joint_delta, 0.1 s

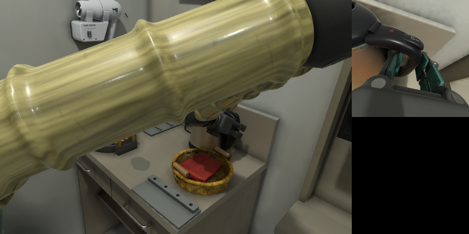R joints 118 28 44 110 28 54 -64, 884 -92 129, 87 2 -50, 3 -100 0, 38. Torso joints 546. Base. Camera 203 -564 528, 59 69 -42, 77 -63 5

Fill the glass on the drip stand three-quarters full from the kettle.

R500500500500500499500462 B500500500
